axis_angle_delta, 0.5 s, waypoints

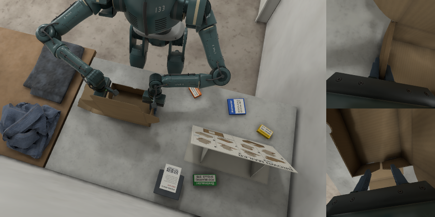R 439 -162 886, 0 0 -100, 100 -4 0, 56. L 455 84 830, 41 -2 -91, -5 -100 0, 9. Base. Camera 807 234 1951, -32 -9 -94, -21 98 -2

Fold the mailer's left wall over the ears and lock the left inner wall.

right position: 0.1 -0.3 0.2; rotation: -0.13 0.20 -0.97 1.6; gripper: 5.6
left position: 0.2 0.0 -2.7; rotation: -0.24 0.97 -0.08 0.8; gripper: 0.8
base: 0.0 0.0 0.0
